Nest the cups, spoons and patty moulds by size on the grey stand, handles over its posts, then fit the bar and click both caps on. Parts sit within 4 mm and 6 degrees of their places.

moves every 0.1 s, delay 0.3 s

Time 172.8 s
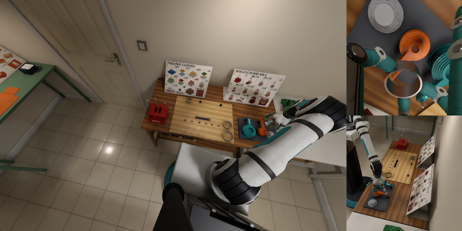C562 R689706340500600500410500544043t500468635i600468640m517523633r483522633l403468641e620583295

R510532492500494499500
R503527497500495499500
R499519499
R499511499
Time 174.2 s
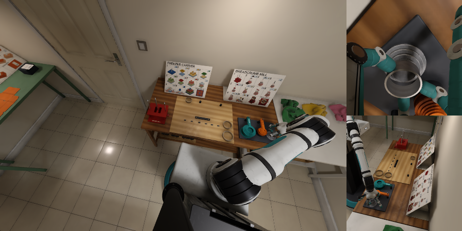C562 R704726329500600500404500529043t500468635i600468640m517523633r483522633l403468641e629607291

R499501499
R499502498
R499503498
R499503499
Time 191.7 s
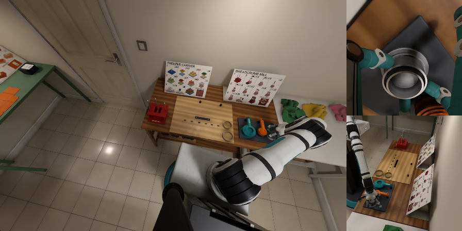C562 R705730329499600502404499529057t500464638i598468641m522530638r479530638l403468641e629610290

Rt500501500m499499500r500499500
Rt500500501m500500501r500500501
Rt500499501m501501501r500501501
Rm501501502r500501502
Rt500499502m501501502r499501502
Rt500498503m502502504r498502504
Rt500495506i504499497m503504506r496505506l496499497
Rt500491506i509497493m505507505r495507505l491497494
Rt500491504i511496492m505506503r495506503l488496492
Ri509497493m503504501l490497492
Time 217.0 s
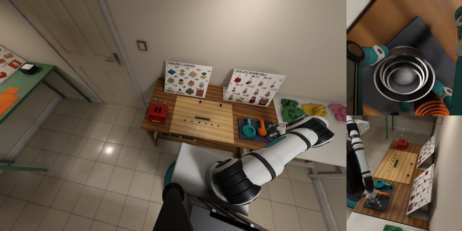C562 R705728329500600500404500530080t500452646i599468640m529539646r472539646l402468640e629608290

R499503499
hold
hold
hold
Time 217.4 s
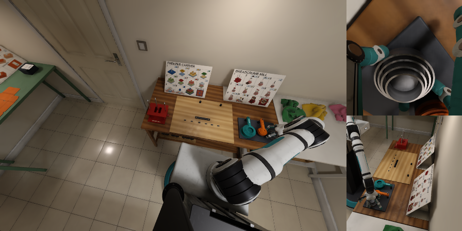C562 R705732329500600500404500530080t500452646i598468641m529539647r471539647l402468640e629611290

Rt500502500m499498500r501498500
Rt500501500m500499500r500499500
Rt500499500m500501500r500501500
Rm501501500r499501500
Rt500499500m501501500r499501500
Rt500499500m501501500r499501500
Rt500495500i501500499m503504500r497504500l499500499
Rt500494500i508497495m503504500r497505500l492498495
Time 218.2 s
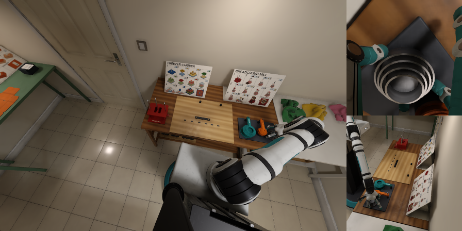C562 R705732329500600500404500530083t500451647i598468641m530540647r470540647l402468640e629612290

Ri511496492m502504500l490497493
Ri511496491m501502500l490497493
Ri507498494l492498494
Ri505499496l495498495
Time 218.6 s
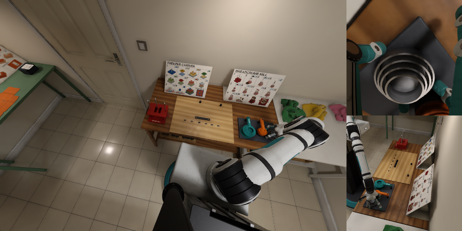C562 R705732329500600500404500530092t500446647i602467638m532543647r468544647l398467638e629612290

Ri503499497
Rl497499497
Rl498499498
Ri501500499
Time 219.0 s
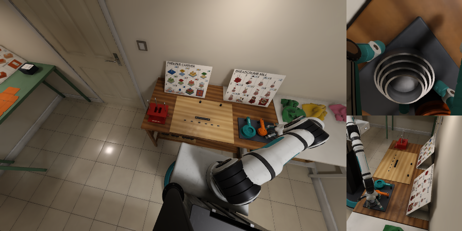C562 R705732329500600500404500530095t500445647i611464630m532545647r467545647l390464632e629612290

R499497500l496499496
R499494500l496499496
R498488499
R498481499
R499479499
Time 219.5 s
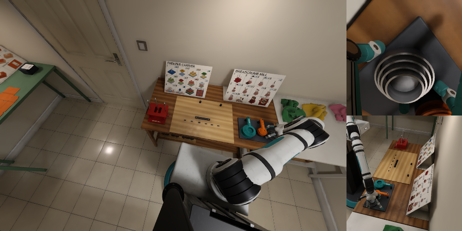C562 R705731329500600500404500530095t500445647i612464629m532545647r467545647l390464632e629612290

R499483499
R499490499
R499495500
hold
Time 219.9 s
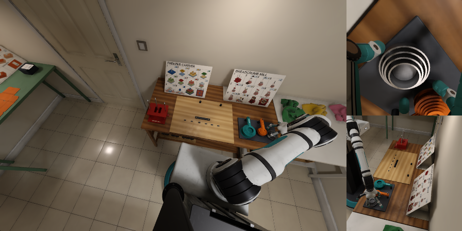C562 R705725329500600500404500530095t500445647i612464629m532545647r467545647l390464631e629606290

hold
hold
R498489499t500504500m498497500r502497500l498499498
R497478499500501500500t500507500m496494500r504494500
R490470502500505500500t500510500m494492500r506492500
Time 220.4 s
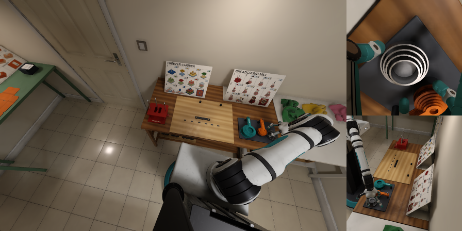C562 R705723329500600500404500530095t500445647i613464629m532545647r467545647l390464631e629604290

R478471505500511500500t500511497m493491497r507491497
R464479511500514500500t500511493m493491492r507491492
R451490514500514500500t500511489m493491489r507491489l498500498
R445499516500514500500t500510489m494492489r506491489
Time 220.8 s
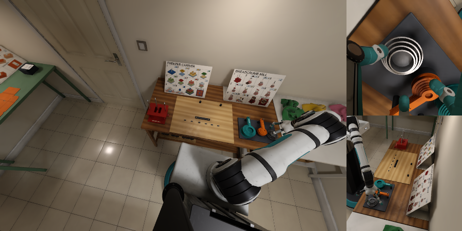C562 R702714330500600500406500535079t500453647i613464629m528538647r472539647l389464631e627596290

R445504516500515500500t500510493m494492493r506492493
R445507515500515501500t500508497m494492497r506492497
R445507515500515501500m498497499r502497499
R446507515500515501500t500503499m498497499r502497499
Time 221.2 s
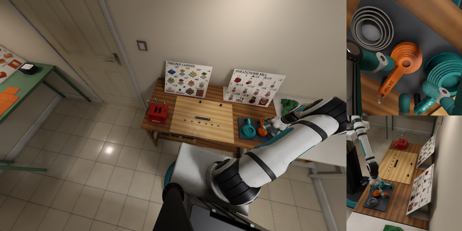C562 R682711336501600500416501554050t500467634i613464629m519527634r481527635l390464632e620580294

R446506516501514500500t500503500m498497500r502497500
R445507515501514500500t500496502m499498499r501498499
R445507515500515501500t500497500i497501503m497495497r504495497l499499499
R446507515500515501500t500496499i500499500m499499500r501499500l497499497
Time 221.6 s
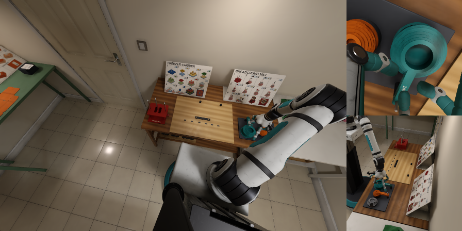C562 R659715343501600500430501572036t500474632i613464629m515521632r484521633l390465632e611573300

R446507516500515500500t500502499i501500500m500500501
R446507515500514500500t500505500
R446507515500514501500t500506497i498501502m498497498r502497498l499500499
R446507515501515501500t500501500i500499500m500500501r500501500l497499497
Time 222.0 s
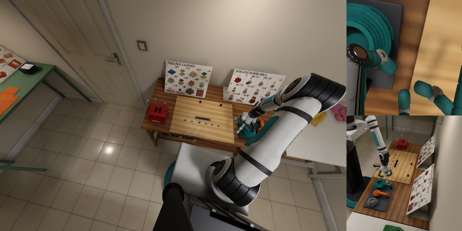C562 R636718350501600500448500585033t500471633i612463630m513518631r487518632l390464632e601569307

R447507515501515501500t500501500i502499498r499501500
R447506515500515501500m501502501
R447507515500515500500t500501501i501500499
R446507515501515500500l497499497
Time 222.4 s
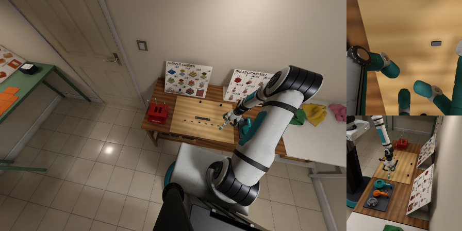C562 R613721357501600500468500595029t500476632i611464631m513518632r487518632l390464632e590569315

R446507515501514501500
R449507514500514501500
R453507513500515501500
R460506511501515501500
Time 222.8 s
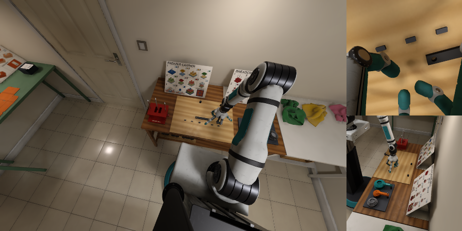C562 R590725364501600500490500599031t500476633i612464630m514519633r486519632l389464631e577570322

R469506509501514501500
R480507505500510500500
R489508502500506500500
R496505500501503501500
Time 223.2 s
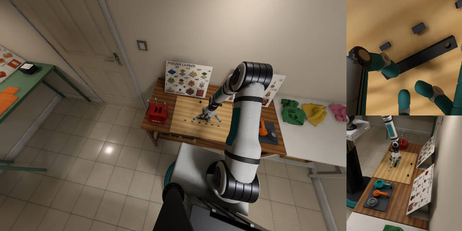C562 R571728370501600500511500599031t500477633i612463630m514519633r486519632l389464631e565572327

hold
hold
R500499499500500500500
R500499499
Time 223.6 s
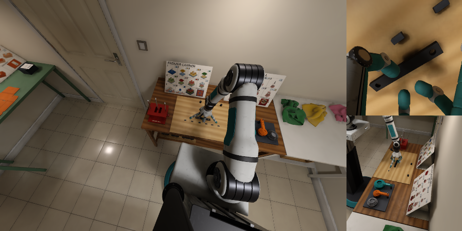C562 R566731371500600500520500598031t500477633i612463630m514519633r486519632l389464631e561575329

hold
hold
hold
R502499499
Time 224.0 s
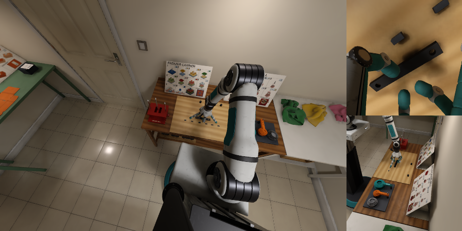C562 R566731371500600500520500598031t500477633i612463630m514519633r486519632l389464631e561575329

R503499499
hold
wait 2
R500504498
R500508497500499500500
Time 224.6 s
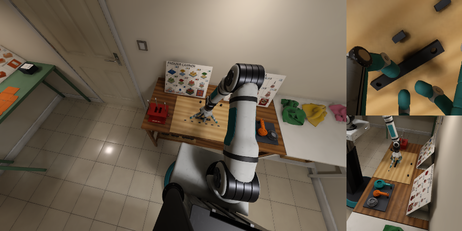C562 R567731371500600500520500598031t500477633i612463630m514519633r486519632l389464631e561575329

R500510497
R500509498
R501508499
R501507499
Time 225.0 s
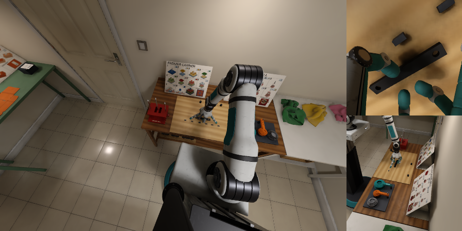C562 R567733371500600500519500598031t500477633i612463630m514519633r486519632l389464631e561577330

R501506499
R500504499
hold
hold
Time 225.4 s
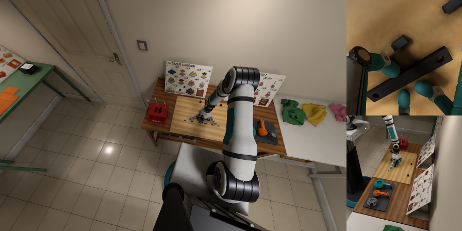C562 R567737371500600500519500598031t500477633i612463630m514519633r486519632l389464631e562580331

hold
Rt500504500m498497500r502498500l499499498
Rt500505500m497496500r503496500
Rt500505500m497496500
Rt500505500m497496500r503496500
Rt500505500m497496500r503496500
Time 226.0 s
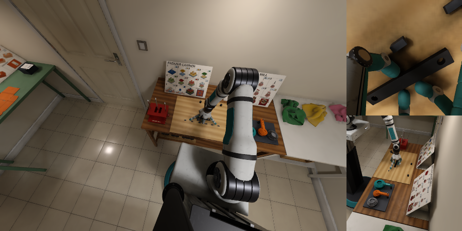C562 R567738371500600500519500598030t500477633i612463630m513519633r486519632l389464631e562581331

Rt500501499m500499499r500499500l496499496
Rt500502497i498501502m499497497r501498498l497500498
Rt500503496i494502505r501497497l501501501
Rt500504497m498496497l503501503
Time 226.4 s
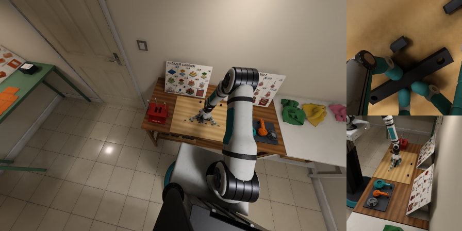C562 R567738371500600500519500598020t500483634i612463630m510515634r489515633l391464633e562581331

Ri494502505m498497498l505502504
Ri494502505l505501504
hold
Ri494502505m499496498l503501502
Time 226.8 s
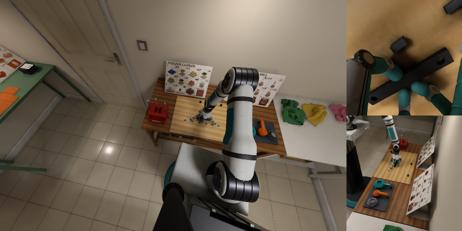C562 R567738371500600500519500598020t500483632i608465634m510515633r489515632l392465634e562581331

R501500499
R501498499
R501494499i497501503
R505490498
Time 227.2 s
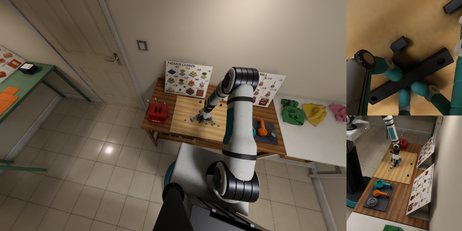C562 R567738371500600500519500598020t500483632i606466636m510515633r489515632l396466637e562581331

R514485498
R525484497
R536485496
R544486495
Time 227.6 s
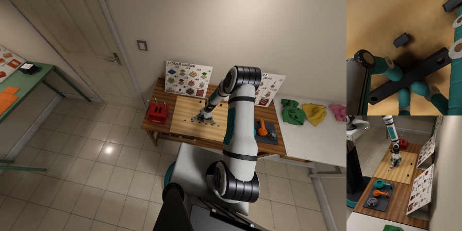C562 R568735371500600500519500598020t500483632i601467639m510515633r489515632l401468641e562579330

R550486496
R552487496
R553487495
R553486495
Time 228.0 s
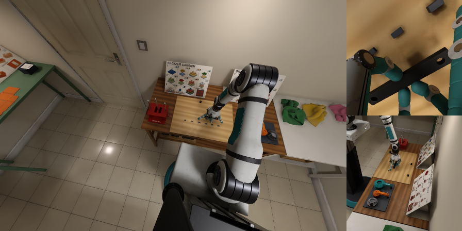C562 R584729370500600500519500598020t500483632i601467639m510515633r489515632l402468641e571575327

R553486495
R553486496t500503499r501496498
R553486495
R552487495
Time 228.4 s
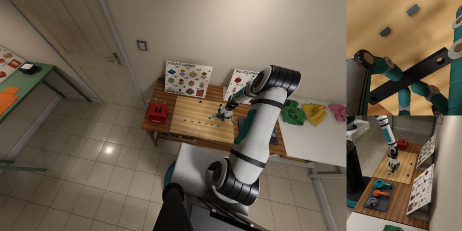C562 R606723368500600500519500598020t500483632i601467639m510515633r489515632l402468641e583573321

R552487495
R552487496
R553486496
R552487495
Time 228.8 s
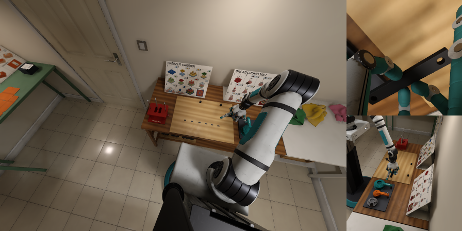C562 R629718366500600500519500598020t500482633i601467639m510515633r489515632l402468641e594573316

R552487495
R551488495
R549491496
R543498496
